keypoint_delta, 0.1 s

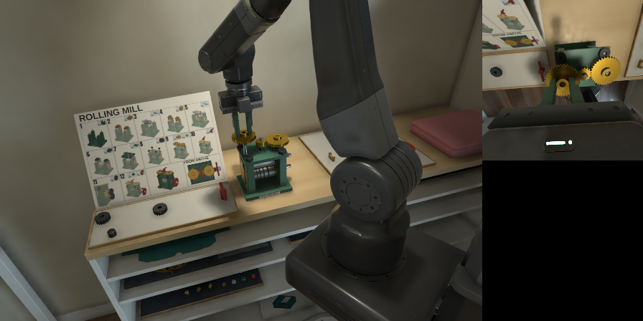R -30 421 782, 0 100 0, 97 0 25, 23. Camera 629, -5 55 83, 100 9 0

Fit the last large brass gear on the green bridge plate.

R500507500523499506478499494
